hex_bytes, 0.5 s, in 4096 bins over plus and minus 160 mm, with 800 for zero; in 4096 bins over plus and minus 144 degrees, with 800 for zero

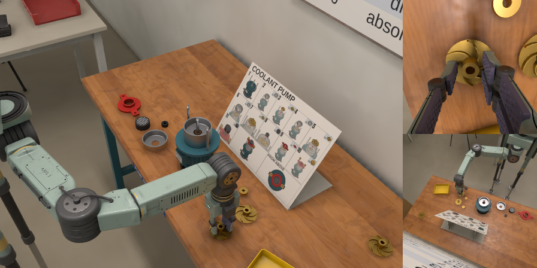R 58 1029 712, 0 100 0, 87 0 49, 32. Base. Camera 1809, 0 68 73, 100 0 0

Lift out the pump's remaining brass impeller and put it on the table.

81F80B67C800800800BAD800800800
